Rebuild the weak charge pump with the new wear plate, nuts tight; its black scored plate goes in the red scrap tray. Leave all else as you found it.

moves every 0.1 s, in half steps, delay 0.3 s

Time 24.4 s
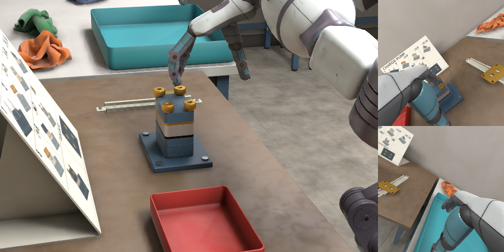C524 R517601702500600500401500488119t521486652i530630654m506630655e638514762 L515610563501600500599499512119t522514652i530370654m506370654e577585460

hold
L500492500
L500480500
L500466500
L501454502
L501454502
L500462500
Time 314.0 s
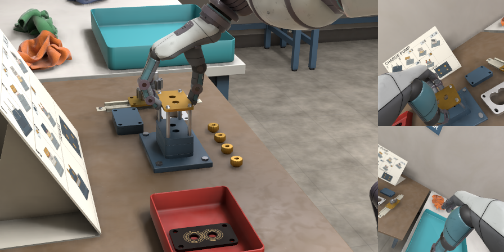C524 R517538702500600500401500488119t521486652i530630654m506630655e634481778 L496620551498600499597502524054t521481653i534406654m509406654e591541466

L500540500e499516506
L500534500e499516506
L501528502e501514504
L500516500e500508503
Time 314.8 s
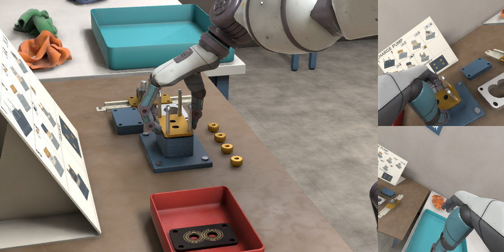C524 R517538702500600500401500488119t521486652i530630654m506630655e634481778 L496632551498600499597502524054t521481653i534407654m509406654e591546468

hold
L500502500t501479497i499510499m500510498
Lt500493499i500503499m500503499
Lt500501500i500499500m500499500
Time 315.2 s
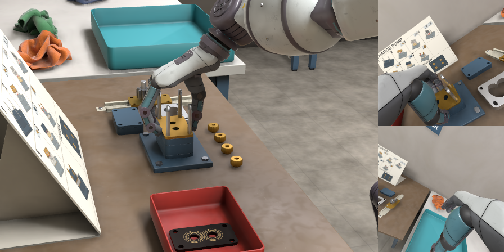C524 R517538702500600500401500488119t521486652i530630654m506630655e634481778 L496633551498600499597502524054t521481653i534407655m509406654e591546468

hold
Li500499500
L500500500t500501500i500499500m500499500
Lt500502500i500497500m500497500
Lt500506500i500493500m500492500
Lt501508500i500491500m500490500
Lt501505500i500493500
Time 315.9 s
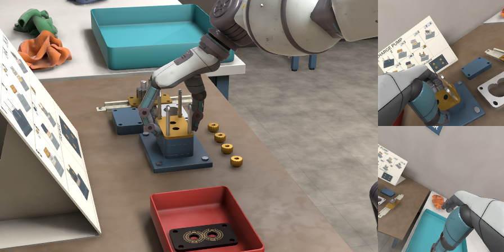C524 R517539702500600500401500488119t521486652i530630654m506630655e634481778 L496633551498600499597502524060t521484653i534404655m509403655e591547468

Li500496500m500497500
hold
hold
hold
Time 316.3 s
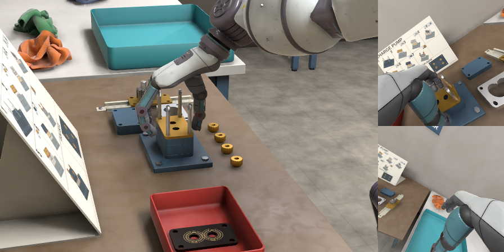C524 R517538702500600500401500488119t521486652i530630654m506630655e634481778 L496633551498600499597502524075t521490653i534395655m509394655e591547468

L500488500t500501500i500499500m500499500
L500474500
L500454500
L503440500e500468490
L500418500e499458488
L499410506e497456492
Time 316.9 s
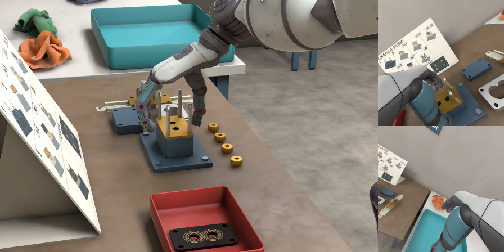C524 R517538702500600500401500488119t521486652i530630654m506630655e634481778 L496628551498600499597502524077t521491653i534393655m509393655e591545467

L499428534e480472510
L499456567e457490533
L498486592e441508551
L494500603e435514560
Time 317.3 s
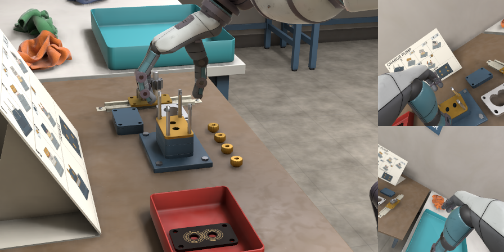C524 R517538702500600500401500488119t521486652i530630654m506630655e634481778 L496613551497600499597503524077t521491653i534393655m509393655e591538465

L494516603e436522567
L498532598e444530569
L500554581e456540564
L499568567e467542556
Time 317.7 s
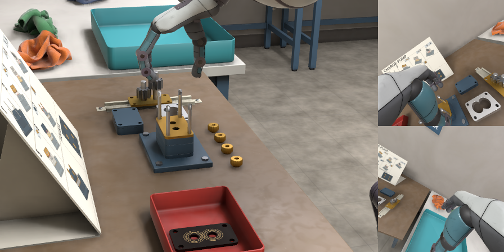C524 R517539702500600500401500488119t521486652i530630654m506630655e634481777 L496611573498600499597502524078t521491653i534393655m509393655e578539478

L500572548e479542544
L498558537e489536534
L498538524e494524522
L502528516e495516514
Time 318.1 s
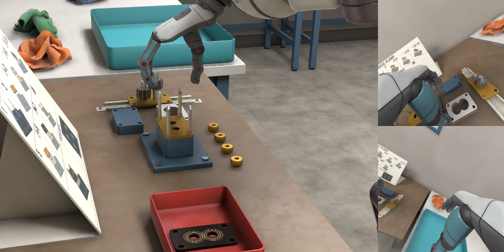C524 R517539702500600500401500488119t521486652i530630654m506630655e634481777 L496624587498600499597502524078t521491653i534393655m509393655e570548490

L502516509
hold
L498500501
L500502500
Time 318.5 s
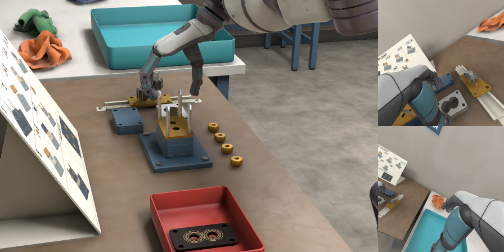C524 R517539702500600500401500488119t521486652i530630654m506630655e634481778 L496630591498600499597502524078t521491653i534393655m509393655e569551493

hold
hold
hold
L500512500
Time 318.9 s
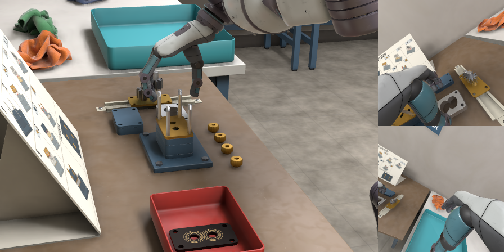C524 R517538702500600500401500488119t521486652i530630654m506630655e634481778 L496630591498600499597502524078t521491653i534393655m509393655e569552494

L500526500
L500542500
L499550498e503522508
L499548498e503520508
L500538500t500498500i500502500m500502500e503516508
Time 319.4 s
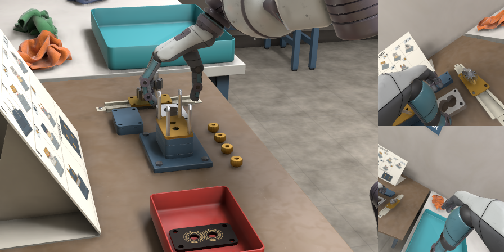C524 R517538702500600500401500488119t521486652i530630654m506630655e634481778 L496635591498600499597502524078t521491653i534393655m509393655e569555495

L501526502t500495500i500505500m500505500
L500516500t500495500i500505500m500505500
Lt500495500i500505500m500505500
Lt500496500i500505500m500505500
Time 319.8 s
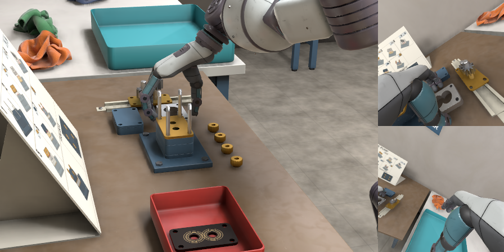C524 R517538702500600500401500488119t521486652i530630654m506630655e634481778 L495643591498600499597502524076t522490653i534394655m509394655e570557496

Lt500496500i500505500m500505500
Lt500496500i500505500m500505500
Lt500496500i500505500m500505500
Lt500496500i499500500m500501500
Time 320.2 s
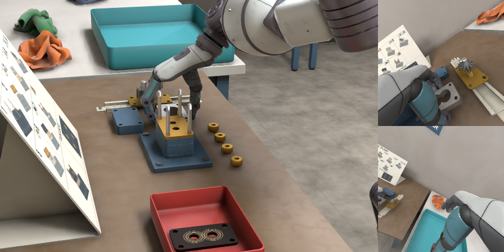C524 R517538702500600500401500488119t521486652i530630654m506630655e634481778 L495644591498600499597502524061t522484653i534402655m509402655e570559496

Lt500492500i499504500m500504499
Lt502472495i499513498m500513496
Lt504455487i499523495m499522493
Lt505451484i498525494m499524492
Lt505450483i498528493m499527491
L500494500
